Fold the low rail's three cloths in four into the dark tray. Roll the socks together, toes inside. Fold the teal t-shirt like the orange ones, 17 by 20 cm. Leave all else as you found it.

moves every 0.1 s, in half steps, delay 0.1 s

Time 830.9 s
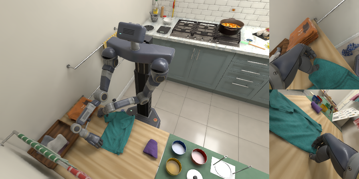C549 R409776352505600498593494463025t515527625i521567625m504567625r487567622l473569609e417714425 L413776416500600500591500459030t515476624i521431625m504431625r487431622l472429609e502740435

R501502502 L502504500
R503502503 L501504502
R503504503 L501504502
R503504503 L503504503
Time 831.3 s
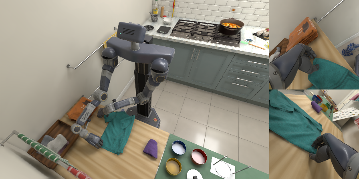C549 R409777352505600498593494463025t515527625i521567625m504567625r487567622l473569609e417714425 L413777416500600500591500459030t515476624i521431625m504431625r487431622l472429609e503741435

R501502502 L504504501
R503502503 L502504500
R503504503 L502506500
R503506503 L502506500
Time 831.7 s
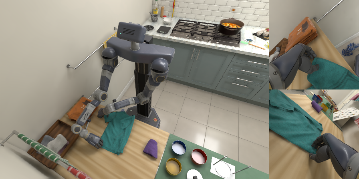C549 R409778352505600498593494463025t515527624i521567625m504567625r487567622l473569609e416714425 L413778416500600500591500459030t515475624i521431625m504431625r487431622l472429609e503741435

R501498502 L502500500
hold
hold
hold
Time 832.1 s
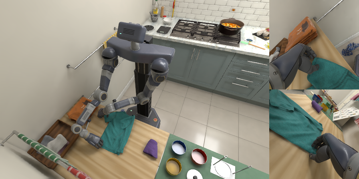C549 R409778352505600498593495464025t515527624i521567625m504567625r487567622l473569609e416714425 L413778416500600500591500459030t515475624i521431625m504431625r487431622l472429609e503741435

hold
Lt500499500
hold
Rt500505500i500496500m500496500r500495500l500496500 Lt500496500i500503500m500504500r500505500l500504500
Ri500495500l500495500 Lt500495500i500504500m500505500l500505500
Rt500505500i500495500m500495500r500494500l500495500 Li500504500m500505500r500506500l500506500
Rt500505500i500495500m500495500r500494500l500495500 L502502500t500496500i500504500m500505500r500506500l500506500
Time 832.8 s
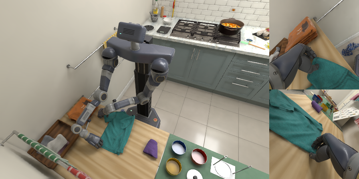C549 R409778352505600498593494464019t515530625i521564625m504564625r487563622l473566609e416714425 L413778416500600500591500459024t515473624i521433625m504434625r487435622l472432609e503741435

R503500503t500505500i500495500m500495500r500494500l500495500 Lt500496500i500504500m500505500r500506500l500506500
Rt500505500i500494500m500495500r500494500l500495500 Lt500496500i500504500m500505500r500506500l500506500
Rt500505500i500494500m500495500r500494500l500495500 Lt500495500i500505500m500505500r500506500l500506500
R501502502t500505500i500494500m500495500r500494500l500495500 Lt500495500i500505500m500505500r500506500l500506500
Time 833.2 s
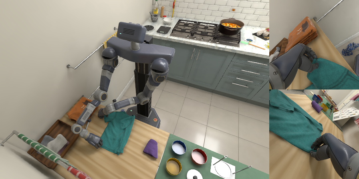C549 R409778352505600498593494464007t515535625i521558626m504558625r487556622l473560609e417714425 L413778416500600500591500459015t515469624i521438625m504440625r487442622l472439610e503741435

Rt500506500i500493499m500495500r500494500l500495500 Lt500495500i500505500m500505500r500506500l500506500
Rt500507500i500493499m500495500r500495500l500495500 L500504502t500494500i500505500m500506500r500506500l501506500
Rt500508499i500493498m500494500l500494500 Lt501494500i500505500m500506500r500506500l501506500
Rt500504498i499494498m500494499 Lt501493500i500505500m500506500
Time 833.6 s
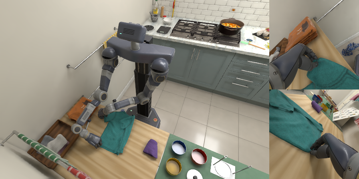C549 R409777352505600498593494463000t515539626i522553626m504553626r487549622l472553609e416714425 L413778416500600500591500459004t514464625i521444626m504446626r487449622l472447610e503741435

Rt500510496i499494498m500497498 L502502500t501493500i500506500m500505500
Rt501522492i498489496m501495497 Lt500495499i500506498
Rt503532487i498484494m501493496 Lt501490497m500504498
R501500502t504533485i498483492m501491495 Lt502478492i499511496m501507496
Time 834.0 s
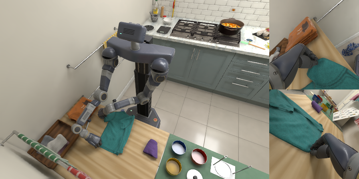C549 R409778352505600498593494464000t515540625i522551626m504551626r487547622l472549609e416714425 L413778416500600500591500459000t515462626i521449626m504451627r487453622l473451610e503741435

Ri499482492 Lt504468486i498515494m501509495
R503502503 Lt504465485i498516493m501509495
R501504502 Lt504466485
Ri498487494m501490495
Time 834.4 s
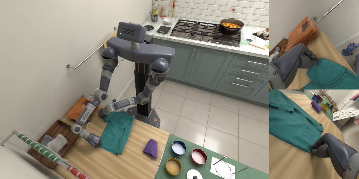C549 R409777352505600498593494463000t514544624i522547624m504553626r487547622l472549609e416714425 L413778416500600500591500459000t514459625i522449626m502453626r487454622l473451610e503741435

R503502503 Li499518492
R506502501 L504500499
R506502500 L506502500
R506502500 L506502500
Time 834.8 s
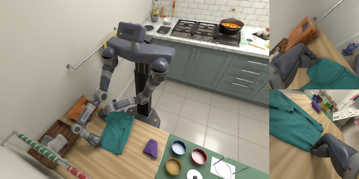C549 R409778352505600498593494463000t513545624i519549625m503553626r487547622l472549609e417714425 L413778416500600500591500459000t514456625i524449626m502452626r487453622l473451610e503741435

R508502502i500484493 L507502498i495516493
R508502502 L509502498
R508502500 L509502498
R508502500 L509502498
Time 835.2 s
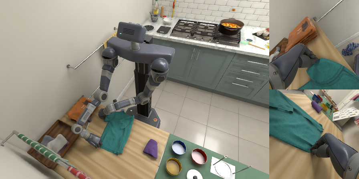C549 R410778352505600498593494463000t513545624i520548625m503553626r487547622l472549609e417714425 L414778415500600500591500459000t513452623i520452625m502451626r487454622l473451610e504741435

R508504500 L509504496
R508504500 L509504496t506475488i500515493
R508502502
L507504498
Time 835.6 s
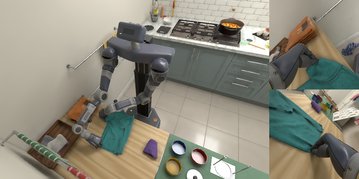C549 R411778351505600498593494463000t513545624i520548625m503553626r487547622l472549609e417714424 L415778415499600500591501459000t512451623i520452625m501450626r487454622l473451610e505741435

hold
hold
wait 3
R504500501501500502500 L506498500500498500500
R506496500503498505500 L509492498
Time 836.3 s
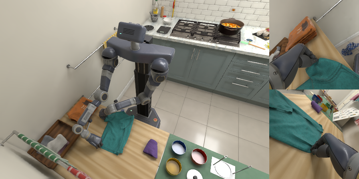C549 R411778351505600498593494463000t513545624i520548625m503553626r487547622l472549609e418714424 L415778415499600500591501459000t512451623i520452625m501450626r487454622l473451610e505742435

R506494500503498505500 L509486498501498502500
R506492500501500504500 L507482498
R506490501501500504500 L507482498501498502500
R506490501503500505500 L507482498501498502500
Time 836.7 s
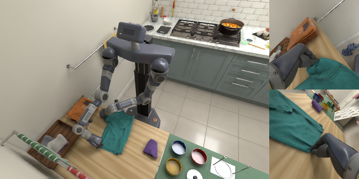C549 R412777351502600499593498464000t513545624i520548625m503553626r487547622l472549609e419714424 L417775414498600501592502460000t512451623i520452625m501450626r487454622l473451610e506742435

R506490500502500507500 L511482497501498504500
R508490500502500509500 L516480496502498507500
R510492501502500509500 L518480494502496507500
R509490498504500509500 L518480494502496507500
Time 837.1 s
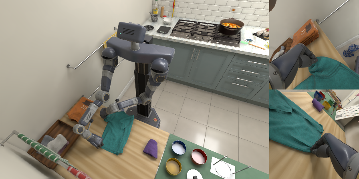C549 R413775351497600501593503464000t513545624i520548625m503553626r487547622l472549609e421715424 L419771413495600502592506461000t512451623i520452625m501450626r487454622l473451610e508743435

R508490500504500509500 L517480496502498507500
R508490500502500507500 L517480496503498505500
R508492500502500507500 L517480496503498505500
R507492498504500509500 L516482496503498505500
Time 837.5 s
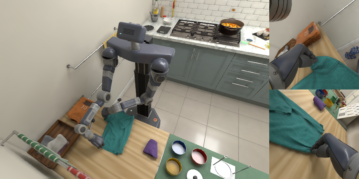C549 R414773350491600504593510464000t513545624i520548625m503553626r487547622l472549609e423716424 L422767412490599504593511464000t512451623i520452625m501450626r487454622l473451610e512744435

Rt506528487 L511488499
L504496501500500502500
R501498502
hold
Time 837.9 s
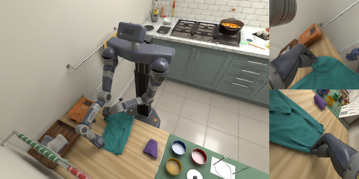C549 R415772350487599506592514465000t513545624i520548625m503553626r487547622l472549609e424715423 L424765411487599505593513465000t512451623i520452625m501450626r487454622l473451610e513744436

hold
L502498500
hold
R504498501500500502500 L509494498
R508496500500500506500 L516490496501498504500
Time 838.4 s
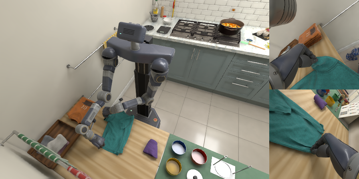C549 R415772350487599505592514464000t513545624i520548625m503553626r487547622l472549609e424715423 L424764411487599505593514465000t512451623i520452625m501450626r487454622l473451610e513744436

R510494501500500508500 L520488493
R508492500500500506500 L525488492501498504500
R508494500500500506500 L522486493503498505500
R509494498500500508500 L520488493503498505500
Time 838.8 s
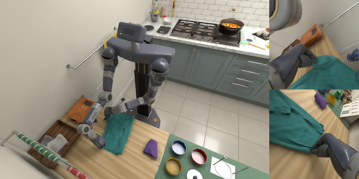C549 R416771349482598506592519465000t513545624i520548625m503553626r487547622l472549609e426716424 L429762409484599506593517466000t512451623i520452625m501450626r487454622l473451610e516745436

R511496499500502508500 L520488493501498504500
R508494500500502506500 L522488493501498504500
R508494500500500506500 L522488495501498504500
R509494498500500506500 L520488493501498504500
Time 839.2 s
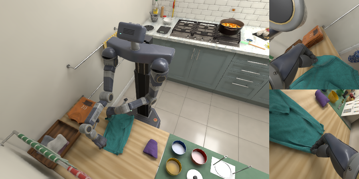C549 R418770349476597506590524464000t513545624i520548625m503553626r487547622l472549609e428717424 L433759408480598507592521468000t512451623i520452625m501450626r487454622l473451610e520746436

R509494498500500506500 L520486493501498504500
R509492498498500508500 L522488493501498502500
R511496499500500508500 L522494493503498505500
R513500499500502508500 L524500494502496507500
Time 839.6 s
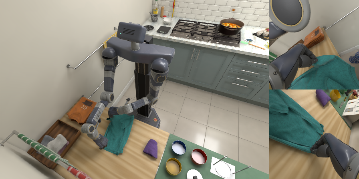C549 R420769348471596506589529464000t513545624i520548625m503553626r487547622l472549609e430718424 L438757406477597508592524470000t512451623i520452625m501450626r487454622l473451610e523746436

R513500497500502508500 L525504492500496506500
R513502499502502509500 L525506492501498504500
R513502499502502509500 L525506492503496505500
R511500497500502508500 L524506494502496507500
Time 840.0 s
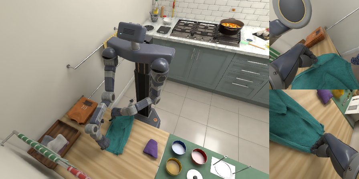C549 R422770347465593507586535463000t512545624i520548625m503553626r487547622l472549609e432718424 L443758404473596508592529472000t512451623i520452625m501450626r487454622l473451610e529747438

R511500497500502508500 L524506494500496506500
R513500497500502508500 L524506494500496506500
R513500499500502508500 L525506492502496507500
R511502499502502509500 L525508492502496507500
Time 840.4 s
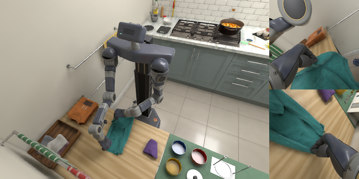C549 R424770346459591508583541462000t512545624i520548625m503554626r487547622l472549609e434718424 L448759402468594508591533476000t512451623i520452625m501450626r487454622l473451610e535747440

R511504497502502507500 L522510493501498504500
R511504497500500506500 L518514494501498504500
R511502499500500506500 L516516496501496504500
R511504499501502504500 L517516496500496506500
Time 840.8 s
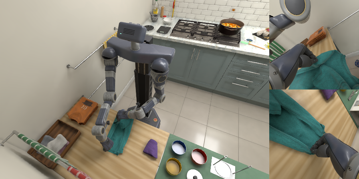C549 R427771345454588509580546462000t512545624i520548625m503554626r487547622l472549609e435717423 L452762400463593509590538478000t512451623i520452625m501450627r487454622l473451610e540747442

R511504499501502504500 L517516496500496506500
R511504499500502506500 L518516494501496504500
R511504497500502506500 L516516494501496504500
R509504496500502506500 L517516496501496504500
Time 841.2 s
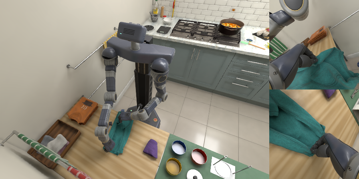C549 R429772344451586511578549461000t512545624i520548625m503554627r487547622l472549609e437716422 L456765399459591508589541481000t512451623i520452625m501450627r487454622l473451610e546746444

R509504498 L517516496500496506500
R511504499499502504500 L517516496500496506500e520494503
L511510499
R501500502500500502500
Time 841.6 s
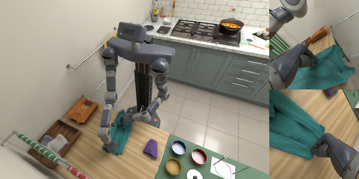C549 R431773343448584512575552460000t512545624i520548625m503554627r487547622l472549609e438715421 L460769397456589508588545484000t511450623i520452625m501450627r487454622l473451610e550745446

hold
hold
hold
R501498502
hold
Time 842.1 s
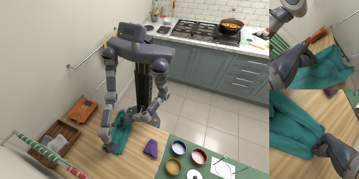C549 R431773343447584512575553460000t512545624i520548625m503554627r487547622l472549609e439715421 L460769397455589508588545484000t511450623i520452625m501450627r487454622l473451610e551744446

L497498503
hold
hold
hold
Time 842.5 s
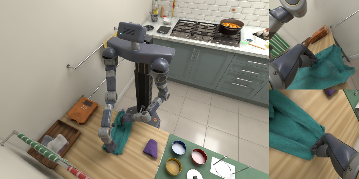C549 R431773343447584512575553460000t512545624i520548625m503554627r487547622l472549609e439715421 L459769397455589508588545484000t511450623i520452625m501450627r487454622l473451610e551745446

hold
L504500501
L509502498
L509504496
L509504496
L510502494
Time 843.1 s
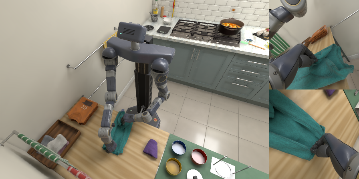C549 R431773343447584512575553460000t512545624i520548625m503554627r487547622l472549609e439715421 L461769397455589508588545484000t511450623i520452625m501450627r487454622l473451610e551744446

L510502494
L509502496
L509502498
L509502496500502500500
